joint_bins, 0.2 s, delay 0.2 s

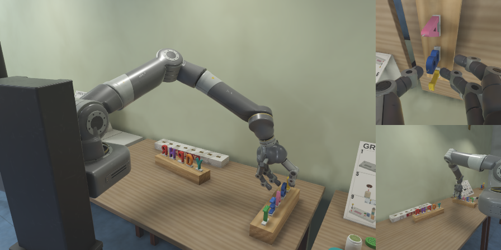R joints 10 69 -57 91 -88 -48 20, 515 -526 110, 17 -31 -94, 26 93 -26, 32, tips 0 -43 176, 30 39 178, 0 13 178, -30 38 178. Torso joints 853. Camera -528 -602 680, 86 39 -32, 41 -91 -2

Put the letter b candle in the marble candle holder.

128 128 128 128 128 129 127 53 128 128 128 128 128 128 128 128 128 128 128 128 128
